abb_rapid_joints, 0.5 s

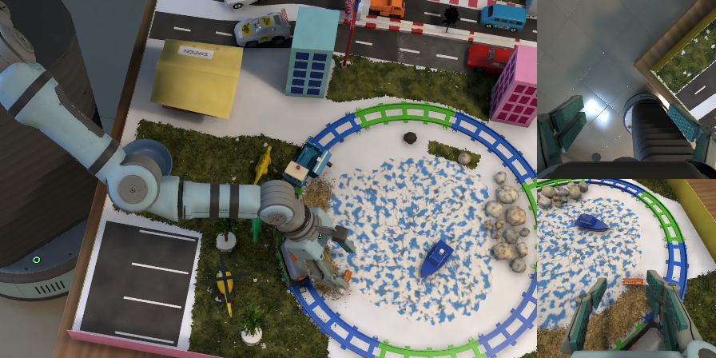R joints 23 60 48 37 -54 -154, 383 -737 55, 34 -50 -80, -83 -56 0, 62. L joints 70 0 46 0 -115 0, 552 212 155, 0 0 -100, 0 -100 0, 120. Torso joints 292. Camera -81 -1031 1653, 26 29 -92, 81 -58 4
T_ROB_R: MoveAbsJ [23.2,59.7,47.7,37.4,-54.3,-154.4], vmax, fine, tool0;
T_ROB_R: g_MoveTo 61.9;
T_ROB_L: MoveAbsJ [69.5,0.0,45.6,-0.1,-115.2,0.0], vmax, fine, tool0;
T_ROB_L: g_MoveTo 120.0;
Set_torso [292.2];

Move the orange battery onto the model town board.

T_ROB_R: MoveAbsJ [29.1,57.1,35.4,36.3,-47.5,-161.7], vmax, fine, tool0;
T_ROB_L: MoveAbsJ [69.6,0.0,45.4,0.0,-115.0,0.0], vmax, fine, tool0;
